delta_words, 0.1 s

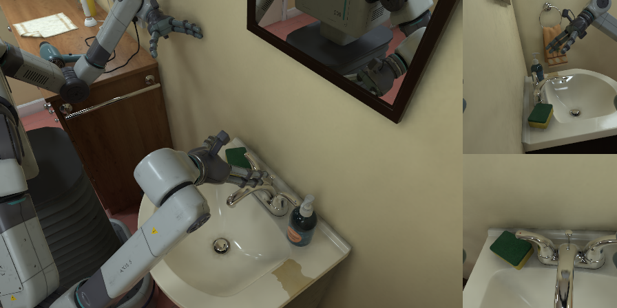R 9 528 492, 52 53 67, 72 15 -68, 126, tips 0 -75 146, 12 74 147, -12 74 147. L -166 454 898, 51 7 -86, -85 21 -48, 126, tips 0 75 145, 12 -74 147, -12 -74 147. Camera 735, 0 72 69, 100 0 0

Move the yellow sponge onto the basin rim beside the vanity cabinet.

R right 11 down 21 away 41 tipnear 5 cw 3 tipleft 4t500500500i500500500m500500500 L right 1 down 1 away 1 tipaway 0t500500500m500495498
